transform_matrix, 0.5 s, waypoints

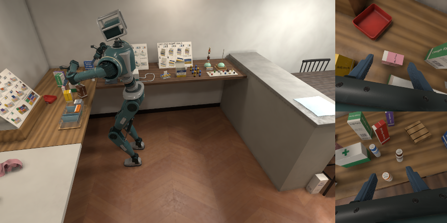R 411 -352 996, 64 10 -76, 14 -99 -1, 65. L 577 -30 919, 56 19 -81, 33 -94 1, 78. Base. Camera -429 1591 1776, 2 -81 -58, -100 -4 1
right matrix: 0.757 0.137 0.639 0.411 0.098 -0.991 0.096 -0.352 0.646 -0.010 -0.763 0.996; gripper: 0.065
left matrix: 0.758 0.333 0.562 0.577 0.274 -0.943 0.189 -0.030 0.592 0.011 -0.806 0.919; gripper: 0.078
base: 0.000 0.000 0.000

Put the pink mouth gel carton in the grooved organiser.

right matrix: 0.757 0.137 0.639 0.411 0.098 -0.990 0.096 -0.352 0.646 -0.010 -0.764 0.996
left matrix: 0.771 0.299 0.562 0.599 0.241 -0.954 0.177 -0.030 0.590 -0.001 -0.808 0.872
